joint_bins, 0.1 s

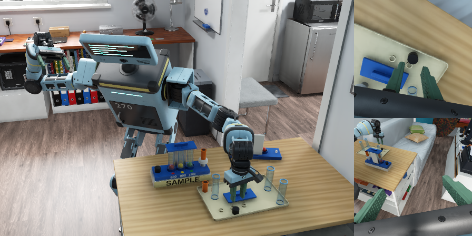R joints 65 75 39 132 -54 85 -2, 305 -297 422, 58 70 -42, 81 -53 25, 110. L joints 109 57 -59 44 -110 100 29, 561 630 88, -1 1 -100, 70 -71 -1, 32. Torso joints 337. Base. Camera 1662 726 975, -85 -26 -46, -30 95 1

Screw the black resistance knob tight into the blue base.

128 128 128 128 128 128 128 255 122 127 128 127 130 123 128 75 128 128 128 128
